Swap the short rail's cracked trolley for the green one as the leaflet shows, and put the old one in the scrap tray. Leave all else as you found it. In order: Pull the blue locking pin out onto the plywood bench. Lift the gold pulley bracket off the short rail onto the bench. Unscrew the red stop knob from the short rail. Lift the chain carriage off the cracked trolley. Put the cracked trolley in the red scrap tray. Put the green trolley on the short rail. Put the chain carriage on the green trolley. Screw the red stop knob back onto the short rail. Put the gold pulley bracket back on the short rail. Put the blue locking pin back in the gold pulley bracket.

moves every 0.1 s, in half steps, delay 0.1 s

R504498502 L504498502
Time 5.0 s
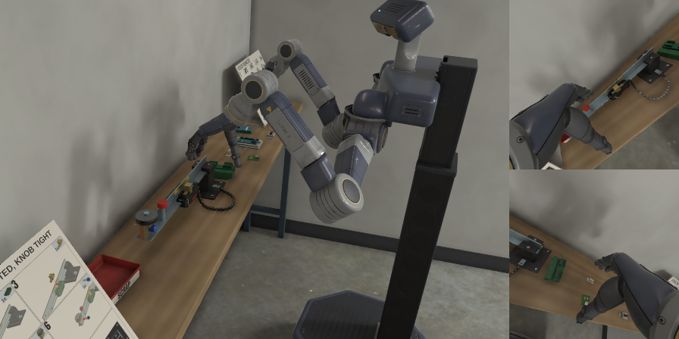C526 R503619616500600500408500539096t515488623i521606624m504606625r487607622l472604602e573621577 L482618509500600500592500460096t515512623i521394624m504394625r487393622l472396602e552620467

R504494502 L504492502
R502480501e500482500 L504478502e500482500
R502462501e500464500 L502462501e500464500
R504450500e500454500 L502450501e497456501
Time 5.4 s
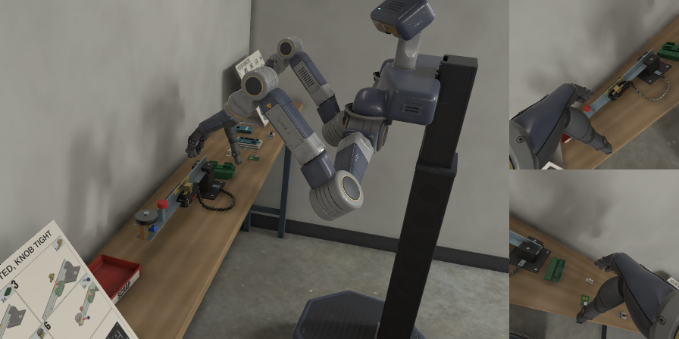C526 R503616616500600500408500539096t515488623i521606624m504606625r487607622l472604602e573620577 L482615509500600500592500460096t515512623i521394624m504394625r487393622l472396602e552618467

R504448500e497452501 L504448500e497454501
R504452502e497454501 L504452502e500456500
R504462502e500462500 L504462502e502462501
R504478502e504474500 L502476501e504474500
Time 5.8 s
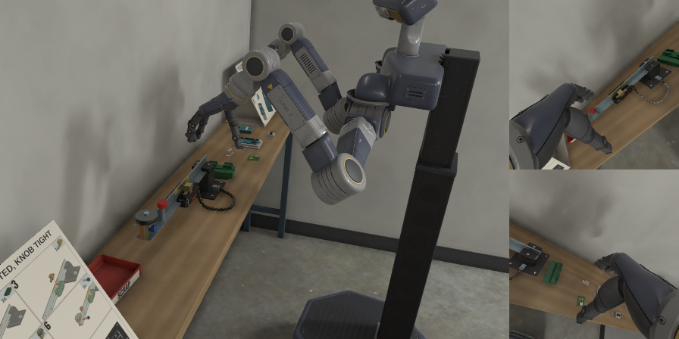C526 R503605616500600500408500539096t515488623i521606624m504606625r487607622l472604602e573607577 L482604509500600500592500460096t515512623i521394624m504394625r487393622l472396602e551606467

Le502490501
hold
hold
R502496501
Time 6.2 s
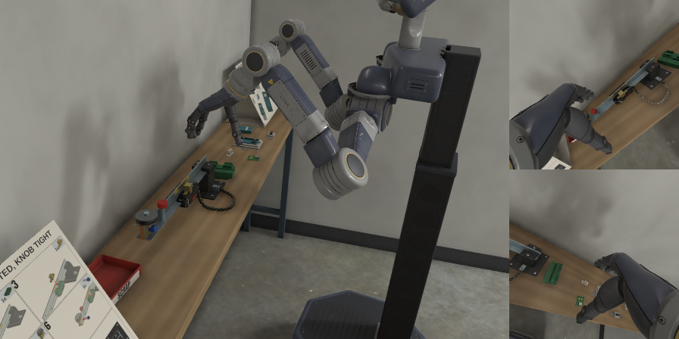C526 R503604616500600500408500539096t515488623i521606624m504606625r487607622l472604602e573606577 L481603509500600500592500460096t515512623i521394624m504394625r487393622l472396602e552605467

hold
B500501500
B500505501
B499511502
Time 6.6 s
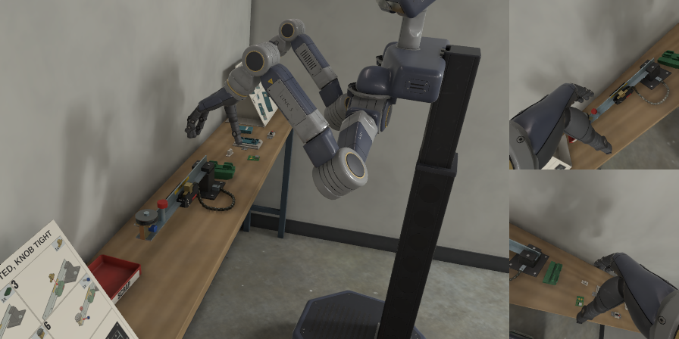C526 R503604616500600500408500539096t515488623i521606624m504606625r487607622l472604602e573606576 L481603508500600500592500460096t515512623i521394624m504394625r487393622l472396602e552605467

B498518503
L503500495 B497524504
B497529506
B497534507
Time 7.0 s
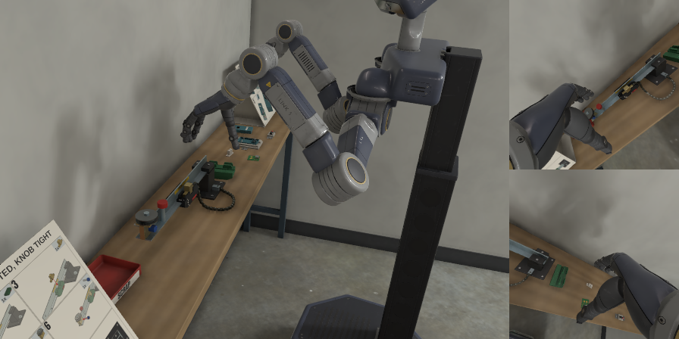C526 R500604607500600500408500538096t515488623i521606624m504606625r487607622l472604602e571606570 L480603499500600500592500461096t515512623i521394624m504394625r487393622l472396602e551605460

B496539507
B495544508
B495548509
B495552510
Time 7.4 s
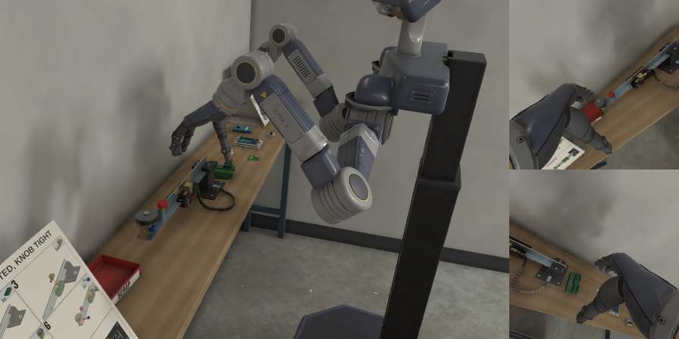C526 R494604587500600500407500536096t515488623i521606624m504606625r487607622l472604602e566606552 L476603479500600500593500464096t515512623i521394624m504394625r487393622l472396602e548605442

B495555510
B494557510
B494558511
B494559511
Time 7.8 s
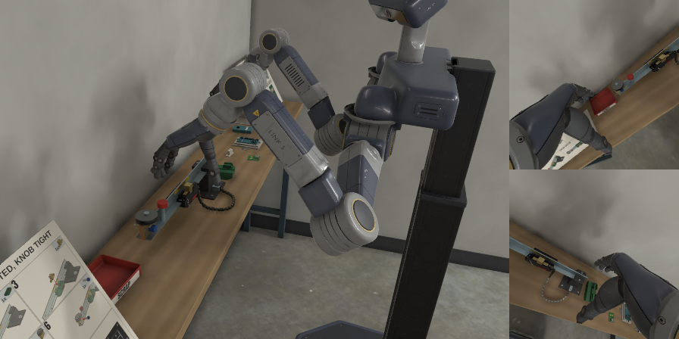C526 R487604559500600500406500533096t515488623i521606624m504606625r487607622l472604602e560606528 L472603451500600500594500467096t515512623i521394624m504394625r487393622l472396602e545605417

B494560511
B494560511
B494559511
B494558511
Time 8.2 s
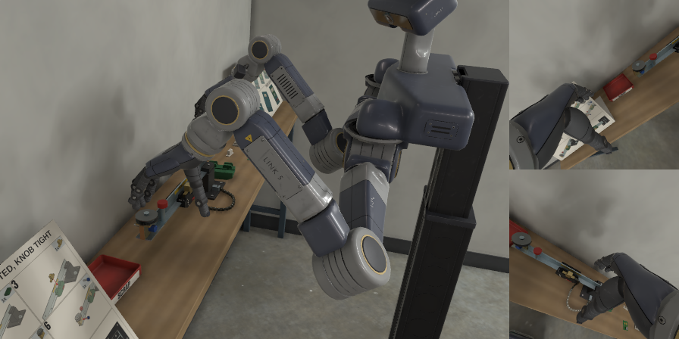C526 R480604530500600500405500530096t515488623i521606624m504606625r487607622l472604602e554606501 L469603420500600500595500470096t515512623i521394624m504394625r487393622l472396602e543605390

B494555511
B495552510
R504498505 B495549509
B495545508
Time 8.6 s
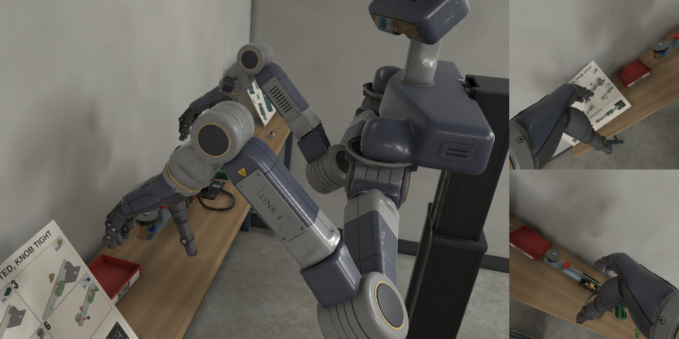C526 R473604499500600500404500527096t515488623i521606624m504606625r487607622l472604602e548606470 L466603390500600500596500473096t515512623i521394624m504394625r487393622l472396602e541605358

B496541508
B496536507
B497531506
B498525504
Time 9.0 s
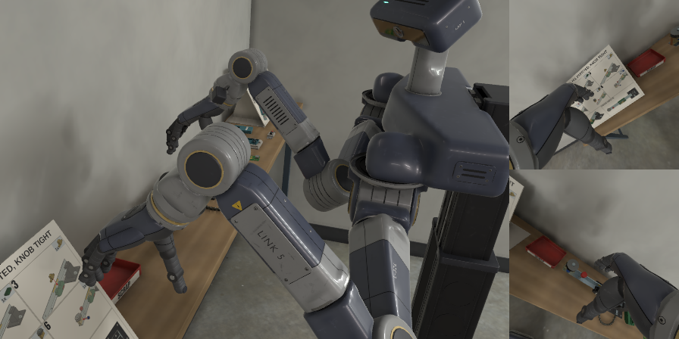C526 R471604482500600500403500525096t515488623i521606624m504606625r487607622l472604602e546606456 L466603373500600500597500475096t515512623i521394624m504394625r487393622l472396602e541605345

B498519503
B498513502
B499507502
hold
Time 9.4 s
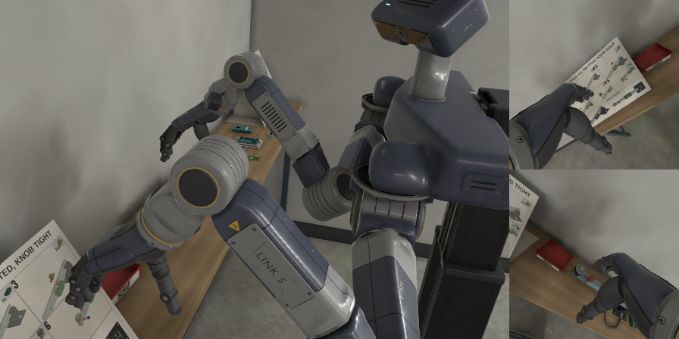C526 R469604474500600500403500524096t515488623i521606624m504606625r487607622l472604602e544606446 L465603364500600500597500476096t515512623i521394624m504394625r487393622l472396602e541605335

hold
hold
hold
hold
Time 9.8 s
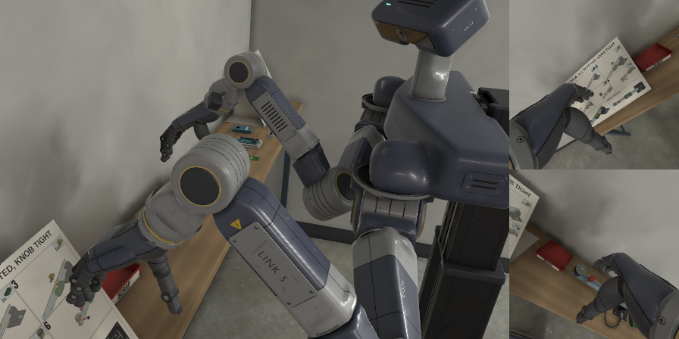C526 R469604474500600500403500524096t515488623i521606624m504606625r487607622l472604602e544606446 L465603365500600500597500476096t515512623i521394624m504394625r487393622l472396602e541605335

hold
Li499500500m500507500r500502500
Li497500500m500533494r500520501l501508504
Li495500500m501555473r501552487l503537506
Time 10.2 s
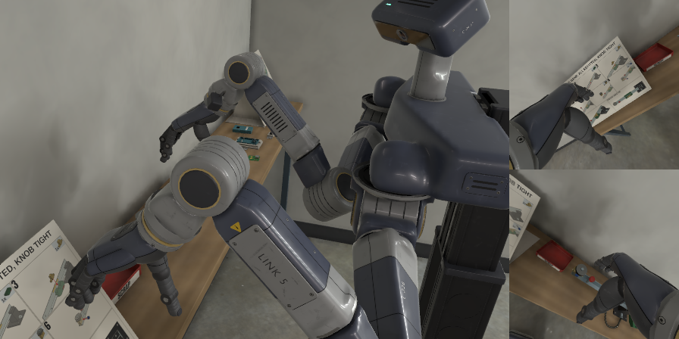C526 R469604474500600500403500524096t515488623i521606624m504606625r487607622l472604602e545606446 L465603364500600500597500476096t515512623i521394624m504398625r488395622l472396602e542605335

Li495500500m502551457r502562457l507561486
Lm502528461r502542447l506554460
Lm501509478r502514461l505527455
Lm501503491r501502487l501504474
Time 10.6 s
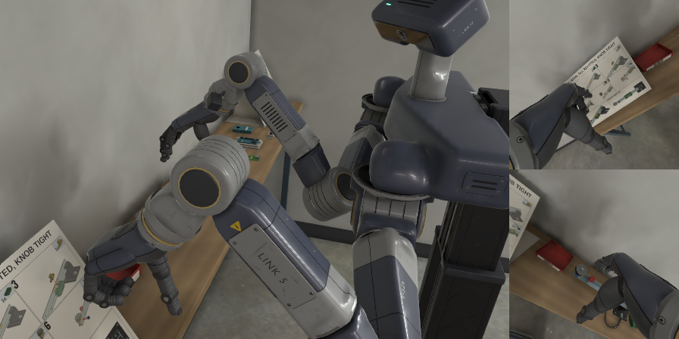C526 R469604474500600500403500524096t515488623i521606624m504606625r487607622l472604602e545606446 L465603364500600500597500476072t515512623i515395624m506455582r489460576l479461579e541605335

Lm500501494r500500498l500500491
Lm500500496r500500498
Lr500499497l500500498
Lr500500498l500500498
Lr500500498
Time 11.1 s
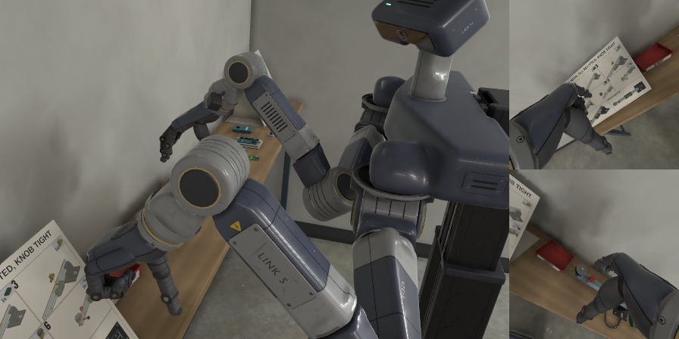C526 R469604474500600500403500524096t515488623i521606624m504606625r487607622l472604602e545606446 L465603364500600500597500476072t515512623i515395624m506457574r490460567l479462562e541605335

Ll500500498
Rr500499500
Ri501500500m501500500r500480501l501492504
Ri502500500m502500500r501448487l503463506
Rr502437457l507439486
Ri502500500r502458447l506446460
